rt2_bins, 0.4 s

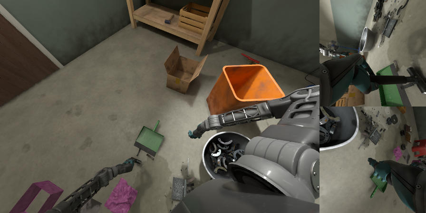R 225 -386 343, 56 -22 -80, -38 79 -49, 0, tips 65 96 80, 23 80 104, 5 84 111, -13 79 106. L 346 133 236, 41 -46 -79, 71 70 -3, 12, tips 15 -27 124, 15 -62 127, 7 -45 63, -11 -43 55. Base. Head -38 63. Camera 209 -39 1153, 36 -28 -89, -62 -79 0

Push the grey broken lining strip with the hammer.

0 128 128 128 128 128 128 255 128 128 128 128 128 128 128 128 128 128 128 128 128 128 126 128 128 128 255 128 128 128 128 129 126 128 128 128 128 128 128 128 128 128 128 128
